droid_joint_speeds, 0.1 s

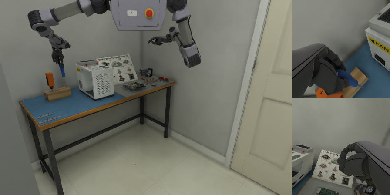R joints -7 21 136 62 -65 -6, 418 -141 1166, 13 60 -79, 75 46 47, 0, tips 33 78 95, 26 110 121, 5 40 64, -11 38 58, -27 36 55. L joints -30 73 99 44 -42 54, 383 607 1020, -11 -10 -99, -86 -48 15, 18, tips 15 -28 124, 22 -59 125, 5 -63 125, -12 -43 56, -28 -40 51. Torso joints 636. Base. Camera -1115 46 1353, 92 -8 -38, -8 -100 1

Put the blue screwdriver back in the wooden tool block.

[0.00, 0.01, 0.00, 0.01, 0.01, 0.00, 1.00, 0.000, 0.000, 0.000, 0.000, 0.000, 0.000, 0.000, 0.000, 0.000, 0.000, 0.000, 0.000, 0.000, 0.000, 0.000, 0.19, -0.26, -0.22, -0.30, 0.18, -0.38, 0.96, 0.000, 0.000, 0.000, 0.000, 0.000, 0.000, 0.000, 0.000, 0.000, 0.000, 0.000, 0.000, 0.000, 0.000, 0.000, 0.000, 0.000, 0.000, 0.00]
